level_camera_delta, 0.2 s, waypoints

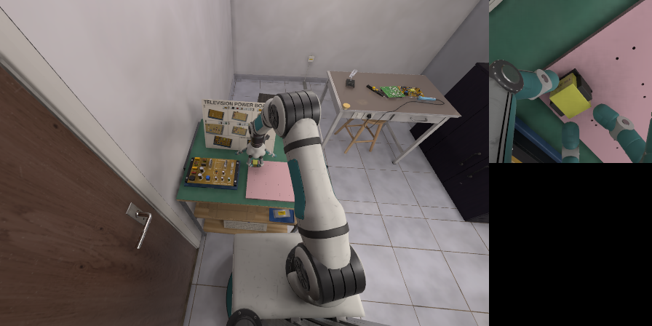R 62 847 613, 0 100 0, -8 0 -100, 45, tips 0 -31 147, 111 -36 131, 18 24 146, -18 25 146, -111 -36 131. Base. Camera 897, 0 82 58, 100 0 0

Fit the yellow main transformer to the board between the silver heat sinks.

R500507499500500500499t500500500i502499498m500500500r500500500l497499497 B500500500
